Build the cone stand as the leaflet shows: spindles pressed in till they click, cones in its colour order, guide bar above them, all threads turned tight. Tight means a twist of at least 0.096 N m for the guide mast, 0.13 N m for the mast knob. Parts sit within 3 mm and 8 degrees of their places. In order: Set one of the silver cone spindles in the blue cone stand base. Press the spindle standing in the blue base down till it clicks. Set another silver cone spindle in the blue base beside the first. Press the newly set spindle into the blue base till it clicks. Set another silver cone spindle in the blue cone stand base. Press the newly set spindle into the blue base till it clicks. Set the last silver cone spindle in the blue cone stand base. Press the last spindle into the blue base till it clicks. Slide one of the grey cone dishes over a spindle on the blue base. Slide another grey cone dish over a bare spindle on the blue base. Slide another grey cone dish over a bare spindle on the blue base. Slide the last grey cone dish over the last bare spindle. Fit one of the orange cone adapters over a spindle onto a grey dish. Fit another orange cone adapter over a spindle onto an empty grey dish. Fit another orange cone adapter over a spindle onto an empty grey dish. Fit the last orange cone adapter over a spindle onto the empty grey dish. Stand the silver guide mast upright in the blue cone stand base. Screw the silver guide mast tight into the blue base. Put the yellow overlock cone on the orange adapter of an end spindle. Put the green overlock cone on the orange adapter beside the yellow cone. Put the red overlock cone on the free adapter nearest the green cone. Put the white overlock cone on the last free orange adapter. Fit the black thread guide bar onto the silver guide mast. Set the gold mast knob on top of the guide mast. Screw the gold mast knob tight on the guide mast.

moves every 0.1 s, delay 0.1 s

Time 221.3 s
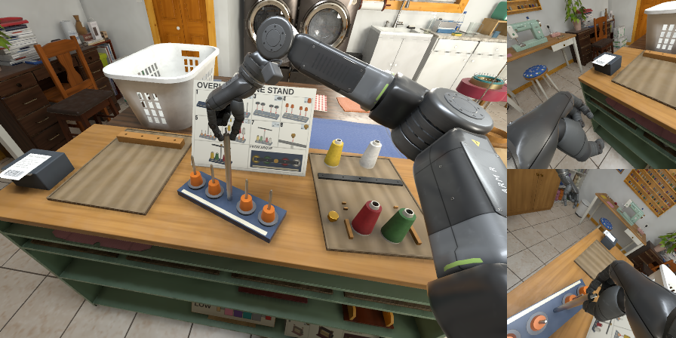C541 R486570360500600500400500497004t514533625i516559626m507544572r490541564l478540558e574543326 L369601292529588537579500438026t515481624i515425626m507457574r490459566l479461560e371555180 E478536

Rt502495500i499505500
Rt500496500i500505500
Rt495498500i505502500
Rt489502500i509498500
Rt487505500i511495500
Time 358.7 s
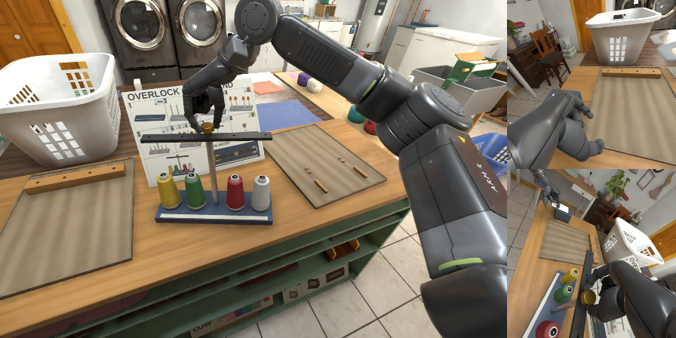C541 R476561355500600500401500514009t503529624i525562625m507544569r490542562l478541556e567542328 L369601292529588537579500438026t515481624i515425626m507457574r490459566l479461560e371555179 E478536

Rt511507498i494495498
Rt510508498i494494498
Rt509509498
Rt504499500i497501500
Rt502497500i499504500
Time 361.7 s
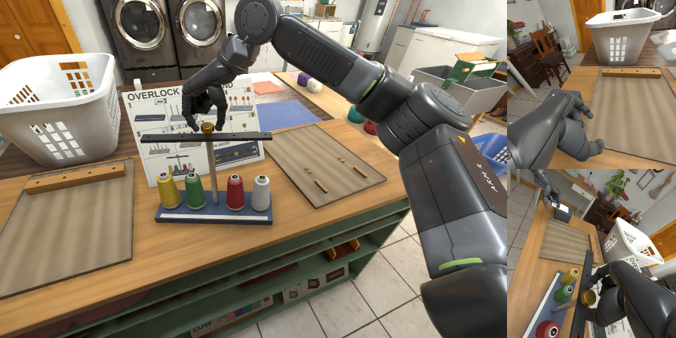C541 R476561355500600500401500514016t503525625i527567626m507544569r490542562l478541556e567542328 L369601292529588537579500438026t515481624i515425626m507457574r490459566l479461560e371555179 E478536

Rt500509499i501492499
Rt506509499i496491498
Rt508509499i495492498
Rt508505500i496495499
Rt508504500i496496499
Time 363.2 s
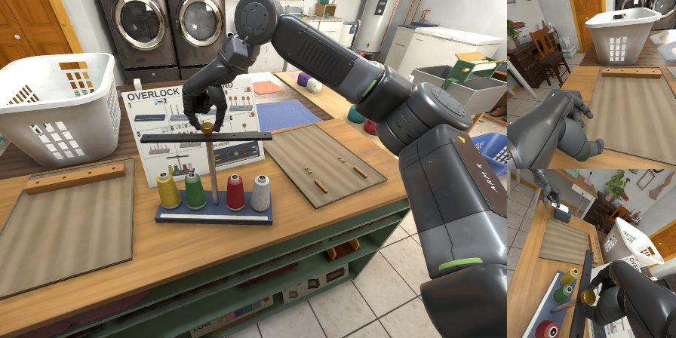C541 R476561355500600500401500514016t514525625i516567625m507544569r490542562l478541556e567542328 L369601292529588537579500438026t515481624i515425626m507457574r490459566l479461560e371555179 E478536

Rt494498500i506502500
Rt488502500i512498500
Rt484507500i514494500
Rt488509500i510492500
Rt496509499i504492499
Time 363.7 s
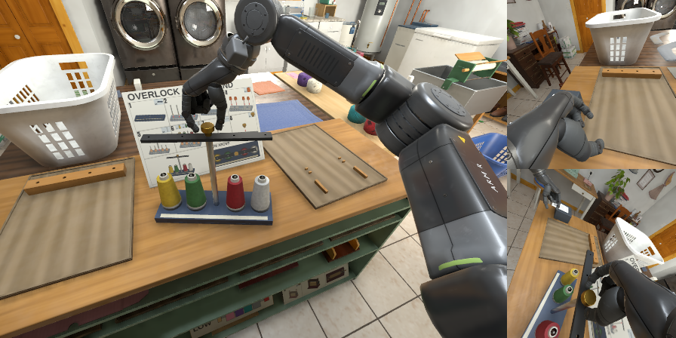C541 R476561355500600500401500514014t500526625i530566626m507544569r490542562l478541556e567542328 L369601292529588537579500438026t515481624i515425626m507457574r490459566l479461560e371555179 E478536

Rt504509499i498491498
Rt507509499i494491498
Rt508505500i495494499
R501499499t508505500i496496499
Rt509504500i496496498
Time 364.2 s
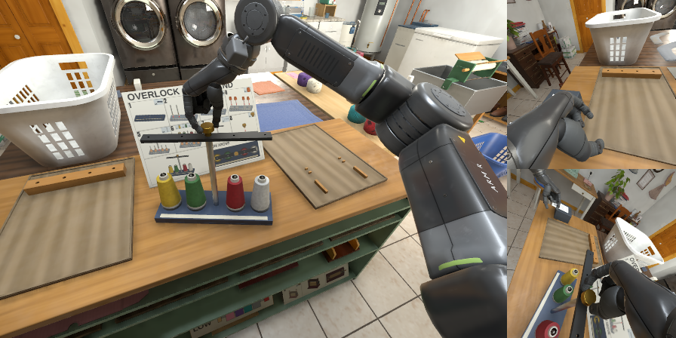C541 R476561355500600500401500514004t500533624i529559625m507544569r490542562l478541556e567542328 L369601292529588537579500438026t515481624i515425626m507457574r490459566l479461560e371555179 E478536

Rt510504499i495496498
Rt510505499i493497498
Rt511505498i493496498
Rt511507498i493495498
Rt510508498i494494498
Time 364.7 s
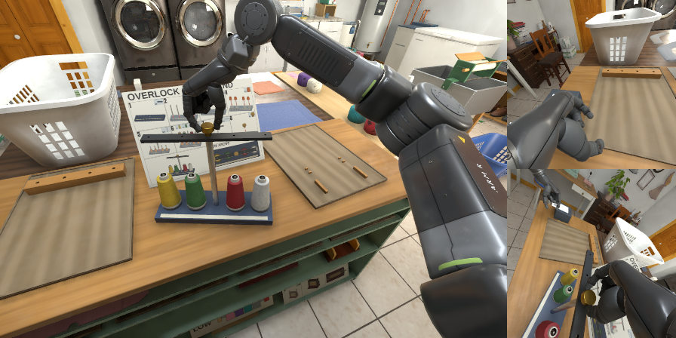C541 R476562355500600500401500514012t507527625i522564625m507544569r490542562l478541556e567542328 L369601292529588537579500438026t515481624i515425626m507457574r490459566l479461560e371555179 E478536

Rt509509498i496493498
Rt504500500i497501500
Rt503497500i499504500
Rt502496500i500505500
Rt497497500i503503500
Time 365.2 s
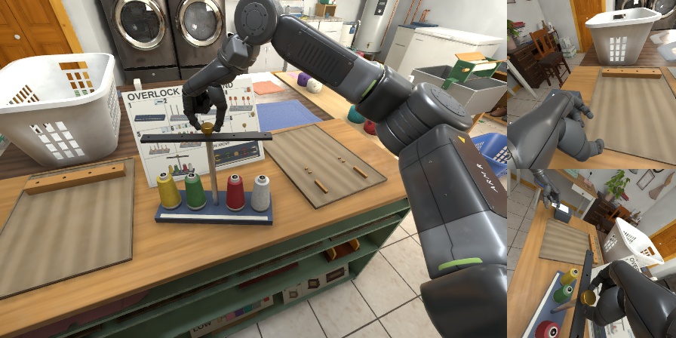C541 R476562355500600500401500514017t515524625i515568625m507544569r490542562l478541556e567542328 L369601292529588537579500438026t515481624i515425626m507457574r490459566l479461560e371555179 E478536

Rt490501500i510500500
Rt485505500i514495500
Rt486508500i514492500
Rt493509499i507492499
Rt501509499i499492499
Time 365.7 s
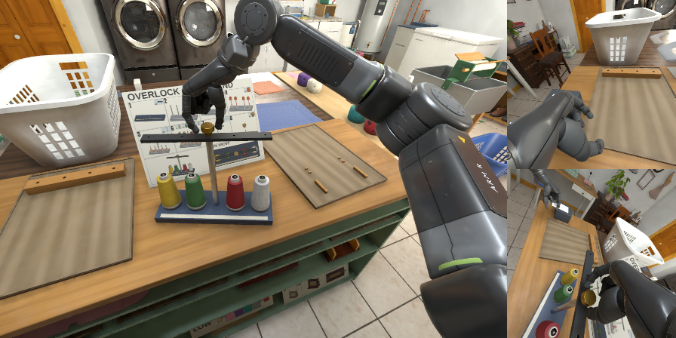C541 R476562355500600500401500514012t498528625i532564626m507544569r490542562l478541556e567542328 L369601292529588537579500438026t515481624i515425626m507457574r490459566l479461560e371555179 E478536

Rt506510499i494491498
Rt507509499i494492498
Rt508505500i496495499
Ri496496499
Rt509504499i495496498
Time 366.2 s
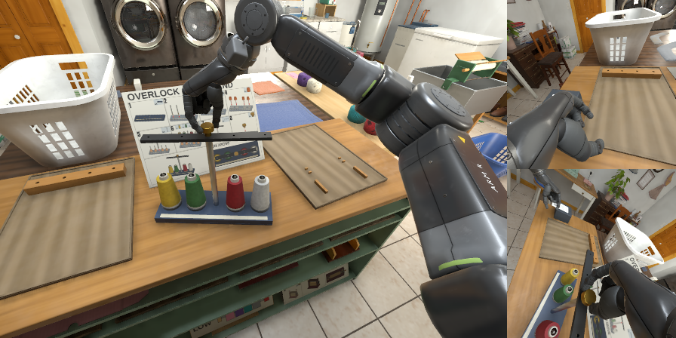C541 R476562355500600500401500514005t500532624i529559625m507544569r490542562l478541556e567542328 L369601292529588537579500438026t515481624i515425626m507457574r490459566l479461560e371555179 E478536

Rt510504499i494496498
Rt511505499i493496498
Rt511506499i493496498
Rt511507498i494495498
Rt510508498i495493498
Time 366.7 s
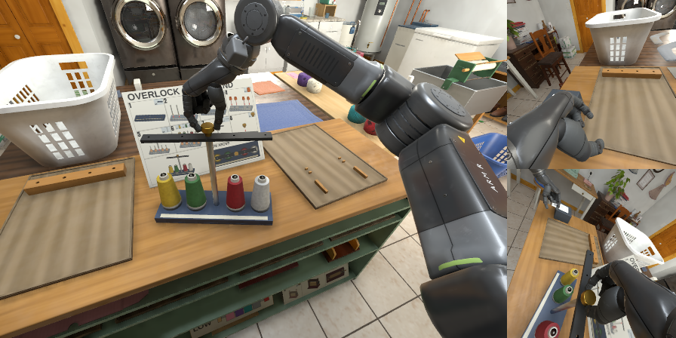C541 R476562355500600500401500514013t508527625i520564625m507544569r490542562l478541556e567542328 L369601292529588537579500438026t515481624i515425626m507457574r490459566l479461560e371555179 E478536

hold
Rt503499500i498503500
R502499499t501496499i499505499
Rt499496499i502504499
Rt493499500i507501500
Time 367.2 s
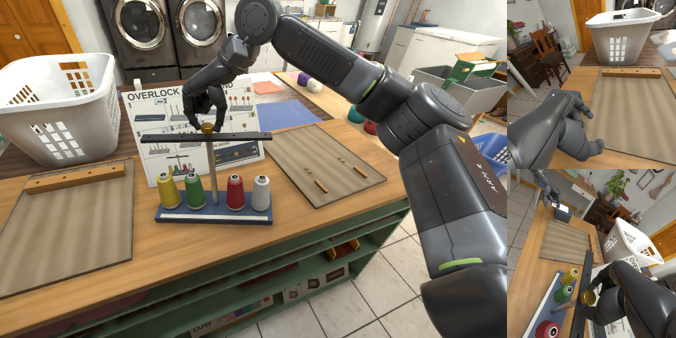C541 R476562355500600500401500514018t515524624i515569625m507544569r490542562l478541556e567542328 L369601292529588537579500438026t515481624i515425626m507457574r490459566l479461560e371555179 E478536

Rt487503500i513497500
Rt485507500i515493500
Rt490508500i510492500
Rt497509500i502492500
Rt504510500i496491499
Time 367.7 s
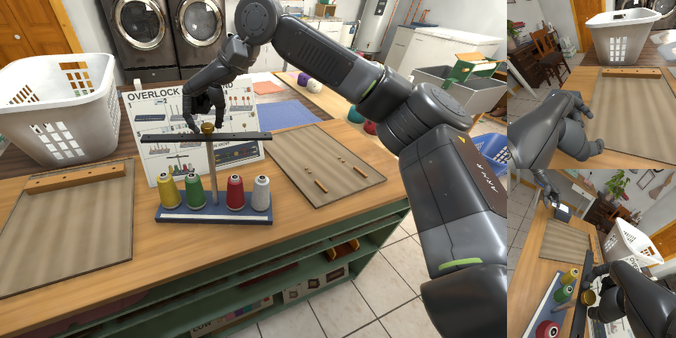C541 R476562355500600500401500514009t498529625i533562625m507544569r490542562l478541556e567542328 L369601292529588537579500438026t515481624i515425626m507457574r490459566l479461560e371555179 E478536

Rt507509499i494491498
Rt508505500i495495499
hold
Rt509504500i495496498
Rt510504499i495496498
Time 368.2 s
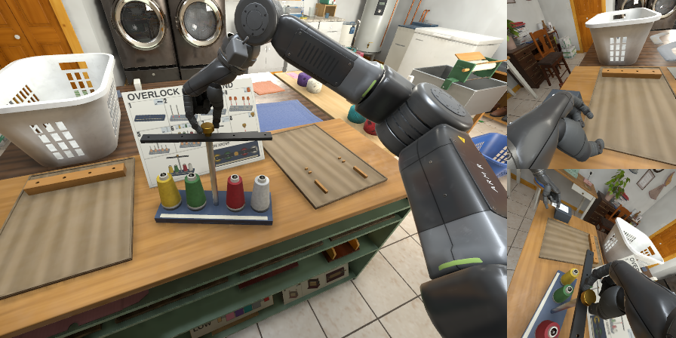C541 R476562355500600500401500514005t500532625i528560626m507544569r490542562l478541556e567542328 L369601292529588537579500438026t515481624i515425626m507457574r490459566l479461560e371555179 E478536

Rt511505498i494496497
Rt511506498i493496497
Rt511507498i493495498
Rt510508498i494494498
Rt508509498i496493498
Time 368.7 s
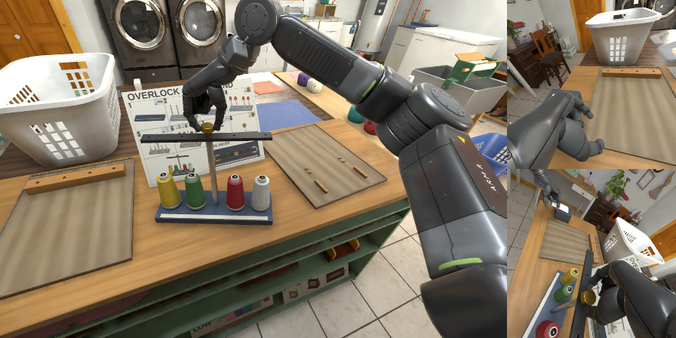C541 R476562355500600500401500514013t510527625i519565625m507544569r490542562l478541556e567542328 L369601292529588537579500438026t515481624i515425626m507457574r490459566l479461560e371555179 E478536

Rt503499500i497501500
Rt502496500i499504500
Ri500504500
Rt496498500i505502500
Rt489501500i511499500
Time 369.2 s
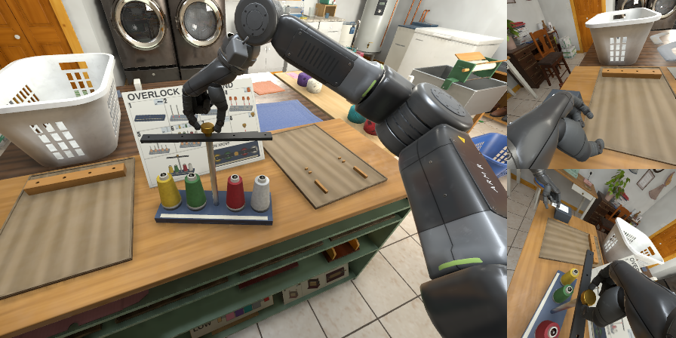C541 R476562355500600500401500514019t515523625i516570625m507544569r490542562l478541556e567542328 L369601292529588537579500438026t515481624i515425626m507457574r490459566l479461560e371555179 E478536

Rt484506500i515494500
Rt486508500i512493500
Rt494509499i505492499
Rt503509499i498492499
Rt507510499i494491498
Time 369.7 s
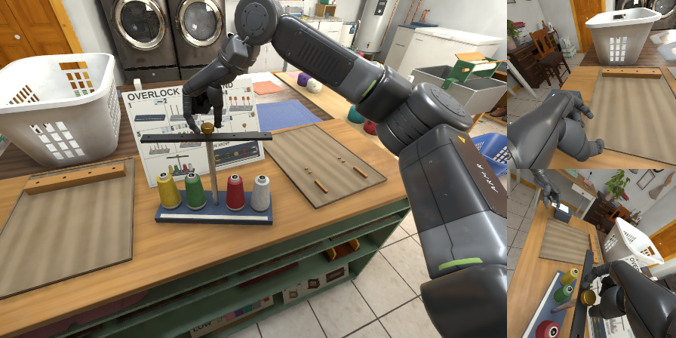C541 R476562355500600500401500514006t497532624i532561625m507544569r490542562l478541556e567542328 L369601292529588537579500438026t515481624i515425626m507457574r490459566l479461560e371555179 E478536

Rt508506500
Rt508505500
Rt509504500i496495499
Rt510504499i495496498
Rt510504499i493496498
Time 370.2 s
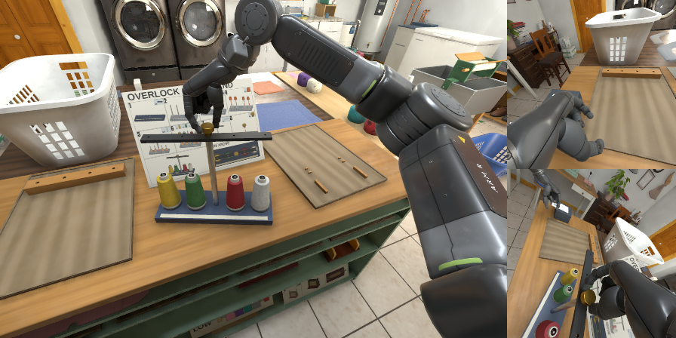C541 R476562355500600500401500514006t501532624i528560625m507544569r490542562l478541556e567542328 L369601292529588537579500438026t515481624i515425626m507457574r490459566l479461560e371555179 E478536

Rt511505499i493496498
Rt511506499i493495498
Rt511507498i494494498
Rt510508498i495493498
Rt505500499i496501499
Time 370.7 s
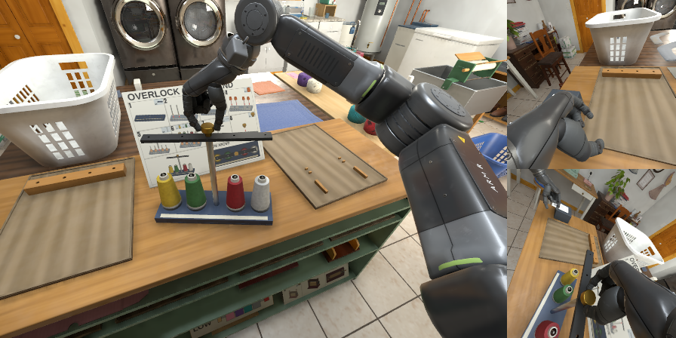C541 R476562355500600500401500514014t511526625i518565626m507544569r490542562l478541556e567542328 L369601292529588537579500438026t515481624i515425626m507457574r490459566l479461560e371555179 E478536

Rt503498500i499503500
Rt501496500i500505500
Rt498497500i503503500
Rt491499500i508500500
Rt486504500i514496500
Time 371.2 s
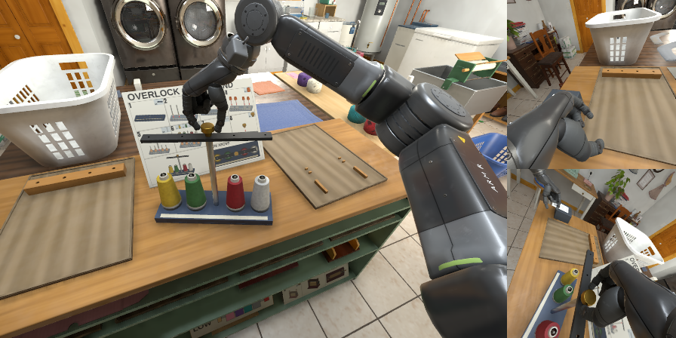C541 R476562355500600500401500514020t513523625i517570625m507544569r490542562l478541556e567542328 L369601292529588537579500438026t515481624i515425626m507457574r490459566l479461560e371555179 E478536

Rt485508500i514493500
Rt491509499i508492499
Rt500509499i501492499
Rt506509499i495491498
Rt507508499i494491498
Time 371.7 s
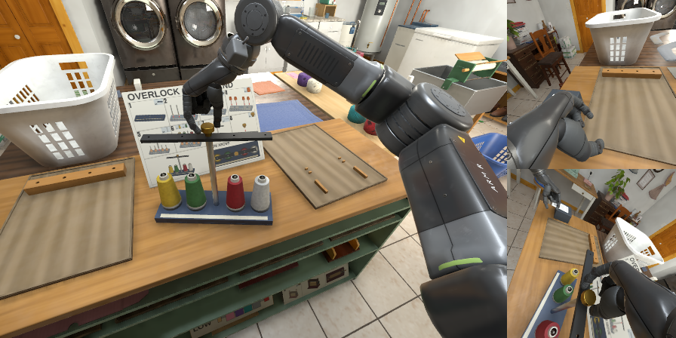C541 R476562355500600500401500514004t498533624i531560625m507544569r490542562l478541556e567542328 L369601292529588537579500438026t515481624i515425626m507457574r490459566l479461560e371555179 E478536

Rt508505500i496495499
Ri496495499
Rt509504500i495496498
Rt510504499i494496498
Rt511505499i493496498
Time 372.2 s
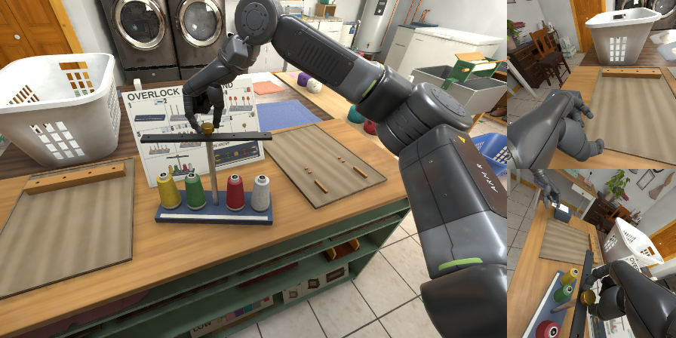C541 R476562355500600500401500514007t502531624i527561625m507544569r490542562l478541556e567542328 L369601292529588537579500438026t515481624i515425626m507457574r490459566l479461560e371555179 E478536

Rt512506498i493496498
Rt511507498i493494498
Rt510508498i495493498
Rt508509498i497493498
Rt503499500i498502500
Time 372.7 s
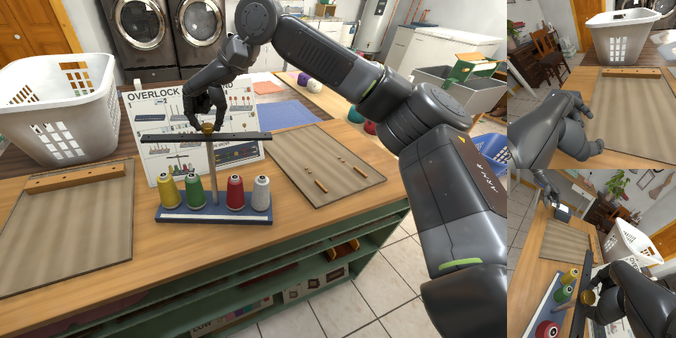C541 R476562355500600500401500514014t513526625i516565625m507544569r490542562l478541556e567542328 L369601292529588537579500438026t515481624i515425626m507457574r490459566l479461560e371555179 E478536

Rt501496500i499505500
Ri501504500
Rt494498500i506502500
R501500500t488502500i512498500
Rt484506500i514494500
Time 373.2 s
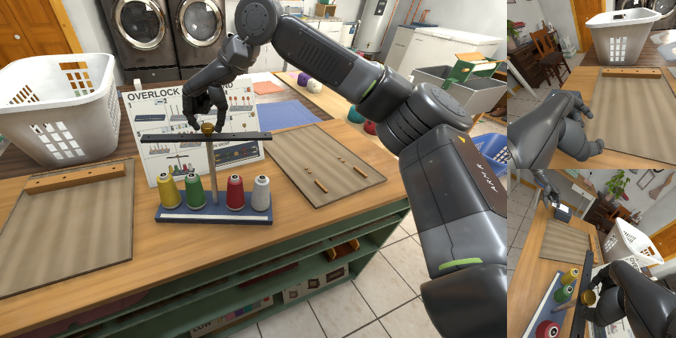C541 R476562355500600500401500514019t511523625i520570626m507544569r490542562l478541556e567542328 L369601292529588537579500438026t515481624i515425626m507457574r490459566l479461560e371555179 E478536

Rt489509499i511492499
Rt496509499i504492499
Rt503509500i497491499
Rt507509499i494491498
Rt508506500i495494499
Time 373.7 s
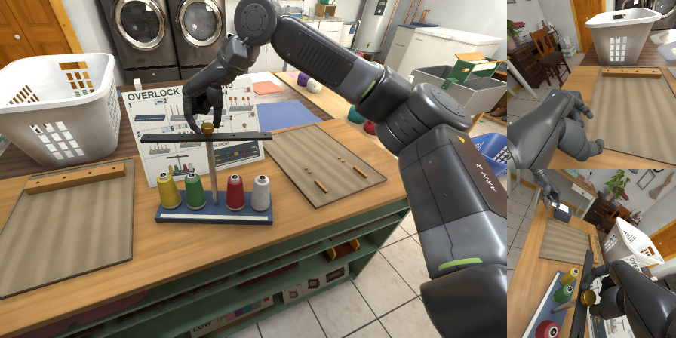C541 R476562355500600500401500514003t499533625i530558625m507544569r490542562l478541556e567542328 L369601292529588537579500438026t515481624i515425626m507457574r490459566l479461560e371555179 E478536

Rt508504500
Rt509504500i496496498
Rt509504499i494496498
Rt510504499i493496498
Rt511505498i493496497
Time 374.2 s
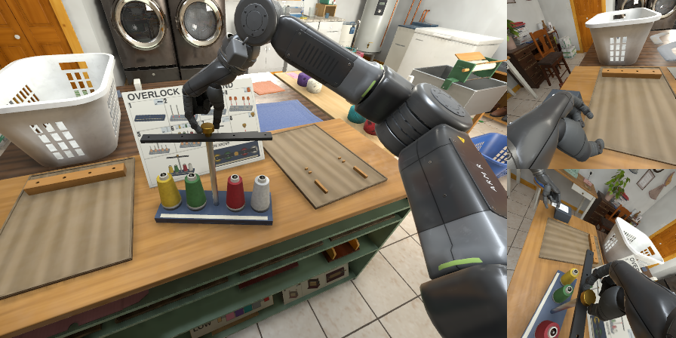C541 R476562355500600500401500514008t503530625i526562625m507544569r490542562l478541556e567542328 L369601292529588537579500438026t515481624i515425626m507457574r490459566l479461560e371555179 E478536

Rt511507498i494495498
Rt511508498i495494498
Ri496493498
Rt505500500i497501500
Rt502497500i498504500
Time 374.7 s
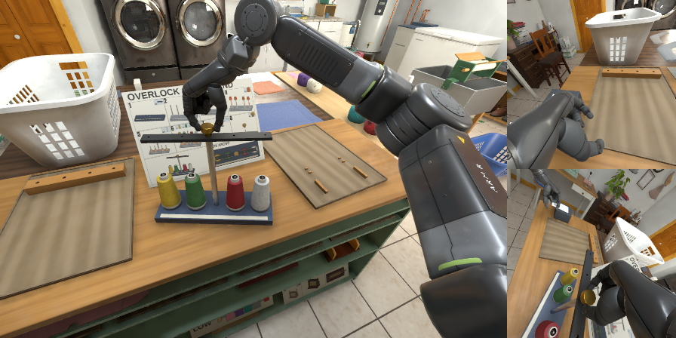C541 R476562355500600500401500514014t513526625i516566625m507544569r490542562l478541556e567542328 L369601292529588537579500438026t515481624i515425626m507457574r490459566l479461560e371555179 E478536

Rt501496500i499505500
Rt497497500i504503500
Rt490501500i510499500
Rt485505500i514495500
Rt486508499i513492499
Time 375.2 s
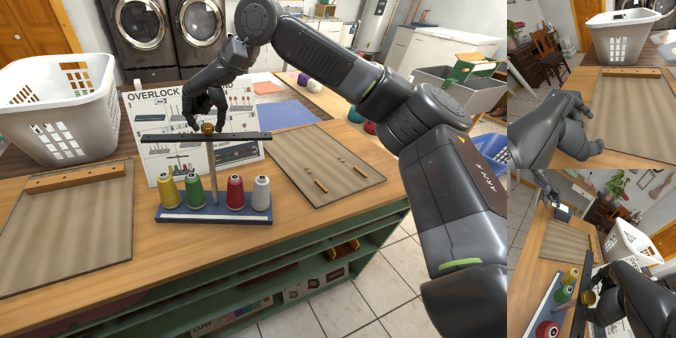C541 R476562355500600500401500514019t508523625i523569625m507544569r490542562l478541556e567542328 L369601292529588537579500438026t515481624i515425626m507457574r490459566l479461560e371555179 E478536

Rt493508499i507492499
Rt501509499i500492499
Rt506509500i495491499
Rt507509500i494492499
Rt508505500i496495499
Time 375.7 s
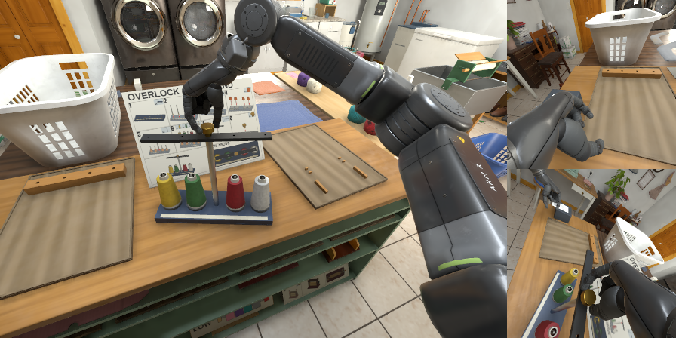C541 R476562355500600500401500514003t499533624i530558625m507544569r490542562l478541556e567542328 L369601292529588537579500438026t515481624i515425626m507457574r490459566l479461560e371555179 E478536

Ri496496498
Rt510504500i495496498
Rt511504499i494497498
Rt511505499i493496498
Rt512506498i493495498
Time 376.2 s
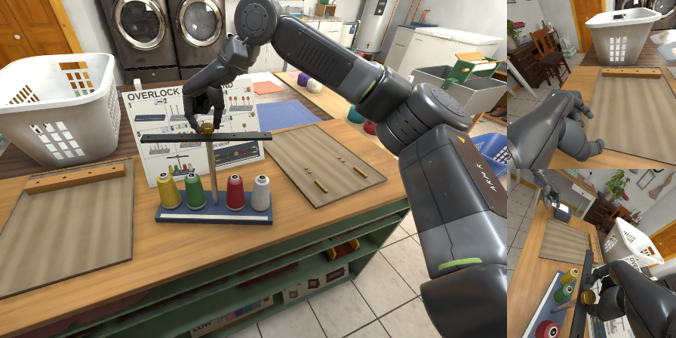C541 R476562355500600500401500514009t504529625i525562625m507544569r490542562l478541556e567542328 L369601292529588537579500438026t515481624i515425626m507457574r490459566l479461560e371555179 E478536

Rt511507498i493494498
Rt510508498i495493498
Ri497493498
Rt503499500i498503500
Rt501496499i499505499
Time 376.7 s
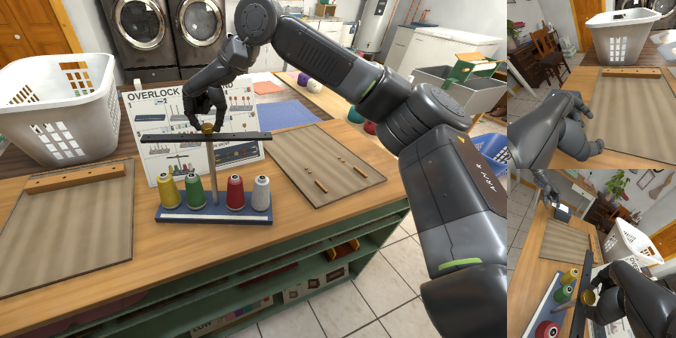C541 R476562355500600500401500514014t514526625i516565625m507544569r490542562l478541556e567542328 L369601292529588537579500438026t515481624i515425626m507457574r490459566l479461560e371555179 E478536

Rt499496499i502504499
Rt493499500i507502500
Rt487503500i513497500
Rt485508500i515493500
Rt490509500i510492500
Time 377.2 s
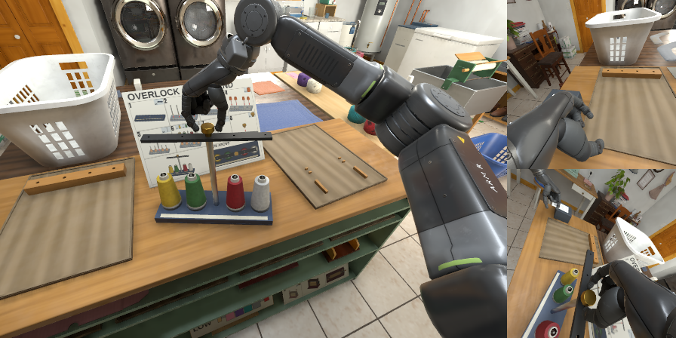C541 R476562355500600500401500514017t504524624i526568625m507544569r490542562l478541556e567542328 L369601292529588537579500438026t515481624i515425626m507457574r490459566l479461560e371555179 E478536

Rt498509500i502492500
Rt505509500i496491499
Rt507509499i494491498
Rt507506500i495495499
Rt508505499
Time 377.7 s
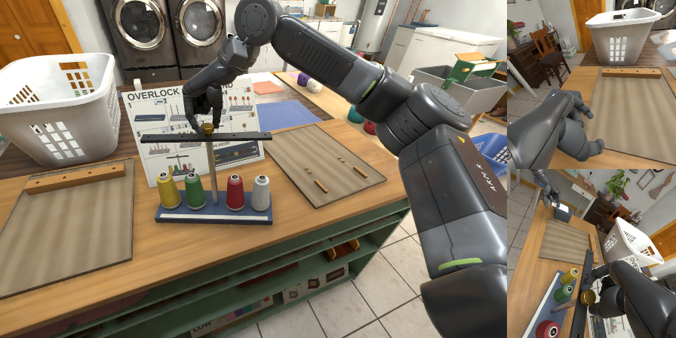C541 R476562355500600500401500514003t500533624i530558625m507544569r490542562l478541556e567542328 L369601292529588537579500438026t515481624i515425626m507457574r490459566l479461560e371555179 E478536

Rt509504499i495496498
Rt509504499i494496498
Rt510505499i493496498
Rt511506499i493496498
Rt511507498i494495497
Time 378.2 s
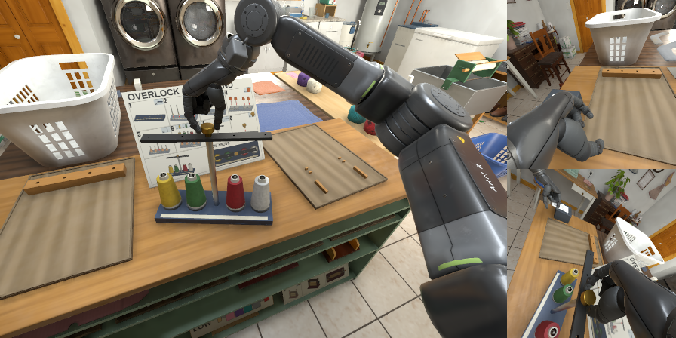C541 R476562355500600500401500514011t505528625i523563626m507544569r490542562l478541556e567542328 L369601292529588537579500438026t515481624i515425626m507457574r490459566l479461560e371555179 E478536

Rt511508498i495494498
Ri496493498
Rt504500500i497501500
Rt501497500i499504500
Rt500496500i500504500
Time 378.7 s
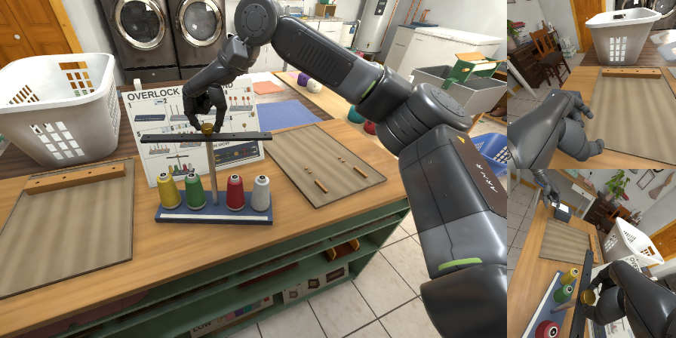C541 R476562355500600500401500514016t514525625i515567625m507544569r490542562l478541556e567542328 L369601292529588537579500438026t515481624i515425626m507457574r490459566l479461560e371555179 E478536

Rt496498499i505503499
Rt489501500i511499500
Rt485506500i515494500
Rt486508500i512492500
Rt494509499i505492499
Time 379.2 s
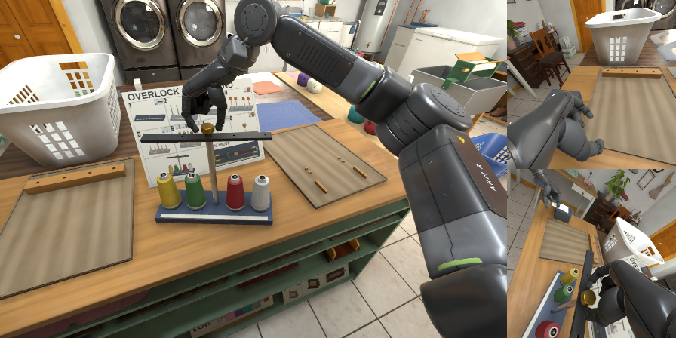C541 R476562355500600500401500514017t504524625i527568625m507544569r490542562l478541556e567542328 L369601292529588537579500438026t515481624i515425626m507457574r490459566l479461560e371555179 E478536

Rt502509499i498492499
Rt508509499i495491498
Rt509506500i495494499
Rt508505500
Rt508504500i495496499
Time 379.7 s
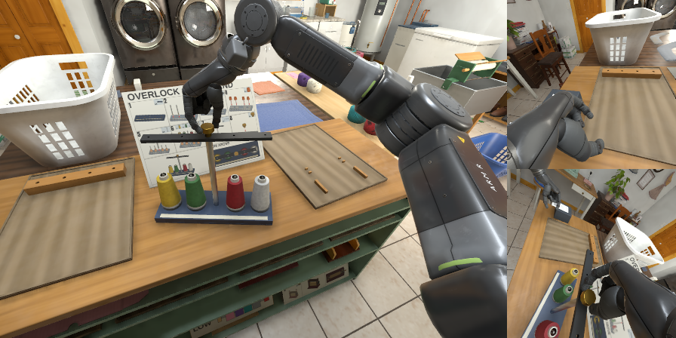C541 R476562355500600500401500514004t500533624i529559625m507544569r490542562l478541556e567542328 L369601292529588537579500438026t515481624i515425626m507457574r490459566l479461560e371555179 E478536

Rt509504499i494496498
Rt511504499i494496498
Rt511505499i493496498
Rt511507498i493495497
Rt511508498i494494498
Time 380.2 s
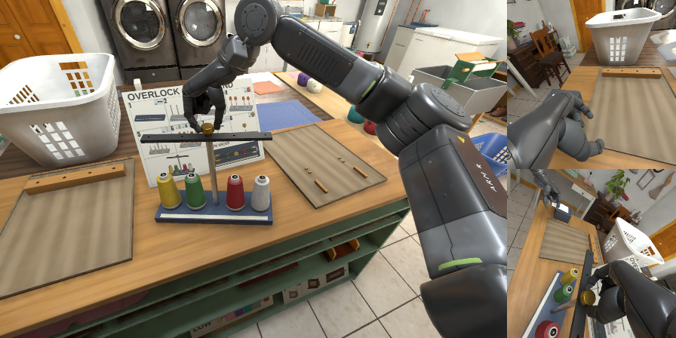C541 R476562355500600500401500514012t507528625i522564626m507544569r490542562l478541556e567542328 L369601292529588537579500438026t515481624i515425626m507457574r490459566l479461560e371555179 E478536

Ri496493498
Rt504500500i497501500
Rt503498500i499503500
Rt502496500i500505500
Rt499497500i503503500
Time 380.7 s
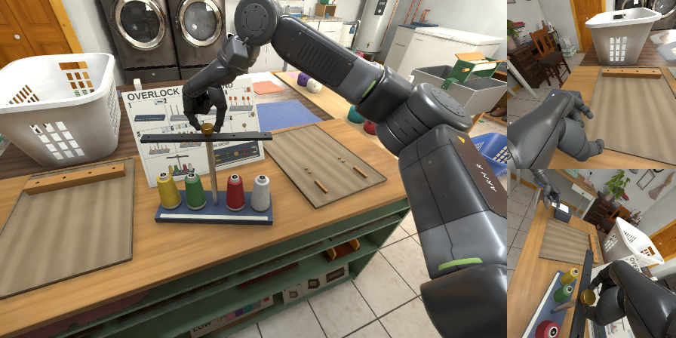C541 R476562355500600500401500514017t514525625i515568625m507544569r490542562l478541556e567542328 L369601292529588537579500438026t515481624i515425626m507457574r490459566l479461560e371555179 E478536

Rt491500500i508500500
Rt485504500i513496500
Rt485508500i514493500
Rt491508499i508492499
Rt500509499i501492499
